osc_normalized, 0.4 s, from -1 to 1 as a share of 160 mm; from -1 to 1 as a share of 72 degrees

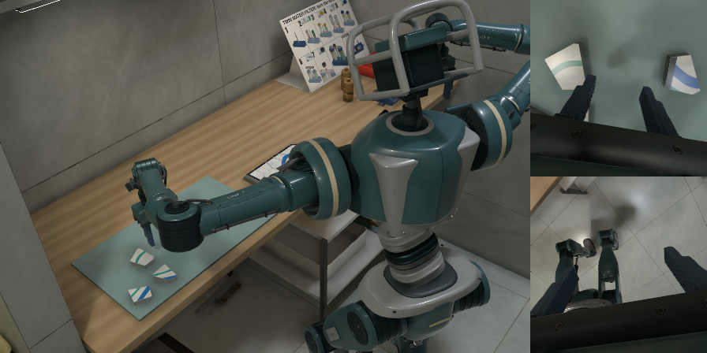R 292 -253 265, 0 0 -100, 0 -100 0, 110. L 300 548 57, 0 0 -100, 28 -96 0, 57. Base. Camera -832 646 1033, 76 -27 -59, -37 -93 -6

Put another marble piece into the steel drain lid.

[0.000, 0.000, 0.000, 0.000, 0.000, 0.000, -1.00, -0.119, 0.372, -0.064, -0.001, 0.002, 0.174, -0.03, 0.000, 0.000, 0.000]
